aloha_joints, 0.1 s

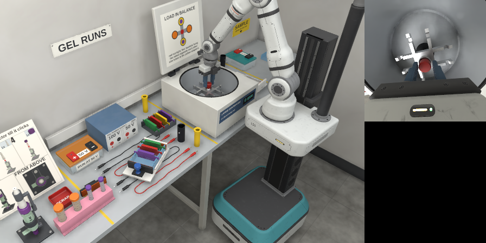R joints 77 19 129 0 32 -165, 148 -383 166, 0 0 -100, -100 3 0, 37. Torso joints 537. Base. Camera 1206 674 1117, -49 -60 -63, -77 64 0
[1.343, 0.331, 2.255, -0.006, 0.555, -2.882, 0.34, 0.537, 0.000, 0.000, 0.000]

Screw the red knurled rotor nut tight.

[1.344, 0.332, 2.254, -0.006, 0.555, -2.881, 0.00, 0.537, 0.000, 0.000, 0.000]
